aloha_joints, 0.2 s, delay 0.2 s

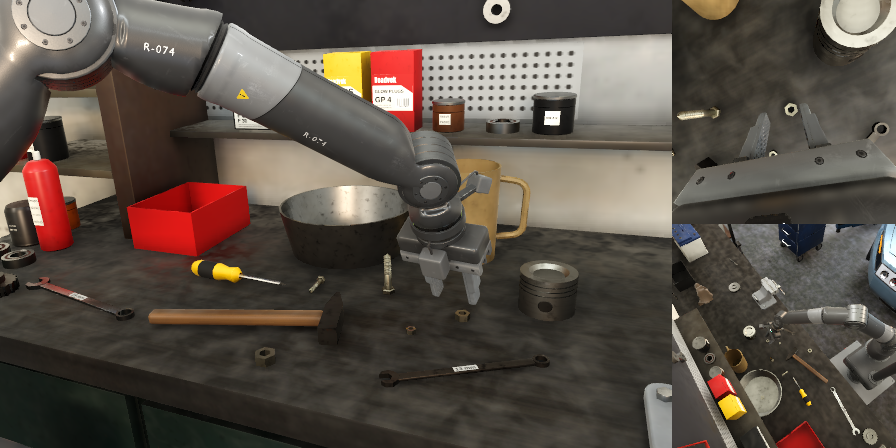R joints -59 41 -17 83 40 41 121, 510 584 918, 7 44 -89, 98 -17 -1, 44. Camera 659 -138 1279, -39 86 -33, 92 40 -5
[-1.029, 0.711, -0.305, 1.444, 0.702, 0.724, 2.111, 0.40]

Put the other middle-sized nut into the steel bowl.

[-1.008, 0.745, -0.292, 1.426, 0.715, 0.709, 2.090, 0.40]
